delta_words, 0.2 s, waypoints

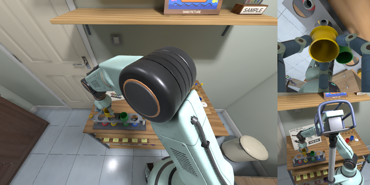R -204 541 302, 0 100 0, 95 0 33, 47, tips 0 -31 146, 27 16 146, -28 16 146. Base. Head 0 50. Camera 768, 0 76 64, 100 0 0

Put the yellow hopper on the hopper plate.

R down 20 near 1 tipaway 0 close 15t500506498i492495498m508496498 E499500
